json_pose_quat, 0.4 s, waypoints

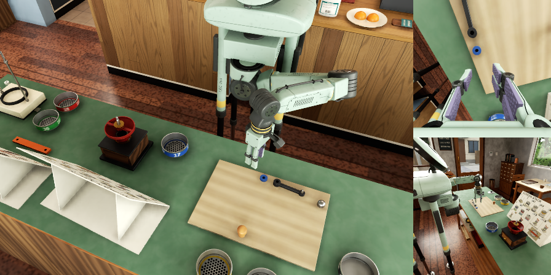R 544 122 923, 0 -1 -100, 93 -38 0, 42. Base. Camera 1274 217 1812, -63 -24 -74, -33 94 -2
{"arm": {"position": [0.544, 0.122, 0.923], "rotation": [0.005, 0.831, 0.557, -0.003], "gripper": 0.042}, "base": [0.000, 0.000, 0.000]}

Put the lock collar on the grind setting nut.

{"arm": {"position": [0.542, 0.159, 0.897], "rotation": [0.002, 0.799, 0.601, 0.000]}}
